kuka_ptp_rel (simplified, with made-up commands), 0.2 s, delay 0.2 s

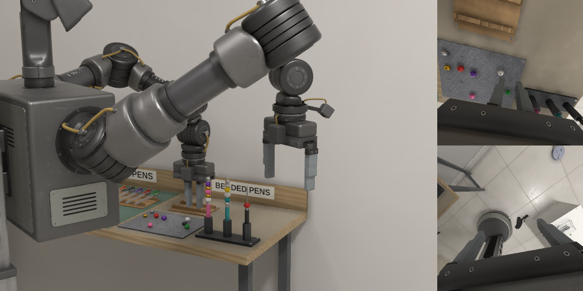R joints 143 46 -128 122 -75 31 158, 428 -347 278, 0 0 -100, 0 -100 0, 110. L joints 105 20 -124 92 -60 14 7, 562 197 65, 0 0 -100, 43 -90 0, 23. Torso joints 669. Camera -478 -1349 640, 58 79 -21, 81 -59 -1

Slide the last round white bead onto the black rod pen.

R: PTP_REL {A1 0.01, A2 -0.04, A3 0.03, A4 0.03, A5 0.00, A6 0.02, A7 0.06}
L: PTP_REL {A1 -0.15, A2 0.30, A3 -0.07, A4 0.19, A5 0.11, A6 -0.26, A7 -0.13}
